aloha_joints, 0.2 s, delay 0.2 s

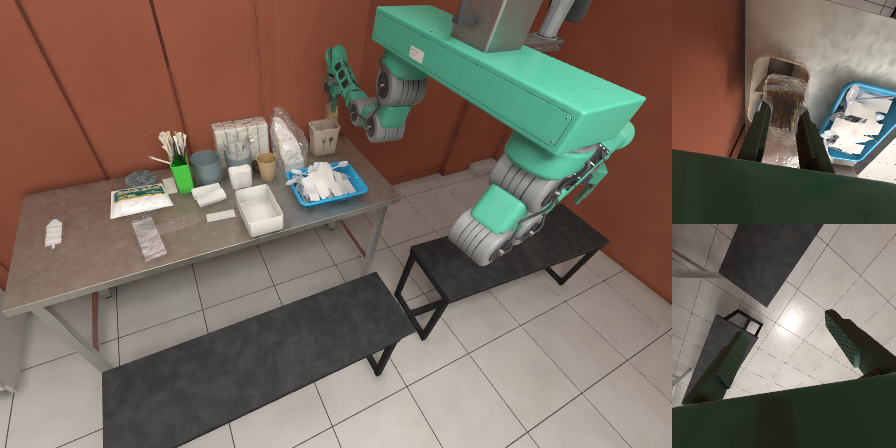R joints -8 -27 93 55 115 158 -106, 444 -159 348, 7 7 -100, 73 -68 0, 104. L joints 81 15 51 40 50 -135 145, 89 803 237, 0 -1 -100, -8 -100 1, 29. Torso joints 341. Base. Camera -650 -526 988, 38 59 -71, 89 -46 9
[1.415, 0.256, 0.887, 0.701, 0.874, -2.351, 2.522, 0.28, -0.141, -0.475, 1.626, 0.961, 2.011, 2.754, -1.845, 1.00, 0.341, 0.000, 0.000, 0.000]

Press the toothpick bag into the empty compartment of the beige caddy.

[1.416, 0.311, 0.841, 0.676, 0.845, -2.308, 2.487, 0.27, -0.142, -0.474, 1.625, 0.961, 2.011, 2.754, -1.843, 1.00, 0.341, 0.000, 0.000, 0.000]
